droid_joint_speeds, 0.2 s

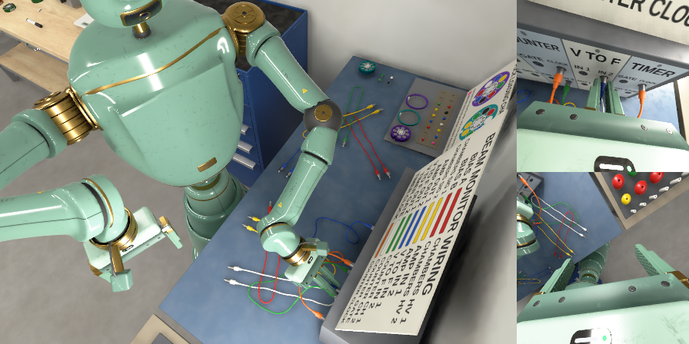R joints 120 48 -100 109 -108 115 -159, 417 -224 406, 0 0 -100, 0 -100 0, 110. L joints 76 9 -107 72 54 -90 -46, 604 85 131, 70 28 -66, 37 -93 -1, 11. Torso joints 427. Base. Camera 750 -115 993, -52 23 -82, 55 83 -11

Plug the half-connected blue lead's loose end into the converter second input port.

[0.00, 0.00, 0.00, 0.01, 0.00, 0.00, 0.00, 0.00, 0.00, 0.00, 0.00, 0.01, 0.00, -0.01, 0.01, 1.00, 0.000, 0.000, 0.000, 0.00]
